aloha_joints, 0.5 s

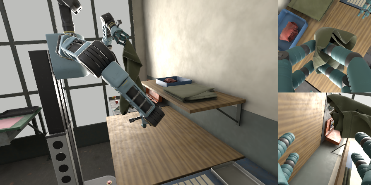R joints 69 68 -122 78 1 64 32, 387 -263 264, 5 93 -35, -14 36 92, 90, tips 19 -53 131, 19 53 131, -19 53 131, -19 -52 131. L joints 93 47 -48 128 96 -95 111, 388 78 667, 44 -41 -80, -84 -51 -20, 0, tips 18 -2 130, 19 -17 130, -19 -20 129, -19 -4 127. Torso joints 892. Base. Camera 189 -989 589, 24 94 -25, 96 -27 -8
[1.628, 0.813, -0.838, 2.237, 1.671, -1.655, 1.937, 0.00, 0.018, -0.002, 0.130, 0.019, -0.017, 0.130, -0.019, -0.020, 0.129, -0.019, -0.004, 0.127, 1.210, 1.180, -2.137, 1.368, 0.017, 1.124, 0.557, 0.81, 0.019, -0.053, 0.131, 0.019, 0.053, 0.131, -0.019, 0.053, 0.131, -0.019, -0.052, 0.131, 0.892, 0.000, 0.000, 0.000]

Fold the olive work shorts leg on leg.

[1.677, 0.807, -0.855, 2.264, 1.630, -1.680, 2.091, 0.00, 0.019, -0.021, 0.117, 0.019, 0.014, 0.113, -0.019, 0.006, 0.117, -0.019, -0.026, 0.110, 1.185, 1.119, -2.155, 1.341, 0.128, 1.165, 0.855, 0.81, 0.019, -0.053, 0.130, 0.019, 0.054, 0.131, -0.019, 0.053, 0.131, -0.019, -0.053, 0.131, 0.892, 0.000, 0.000, 0.000]
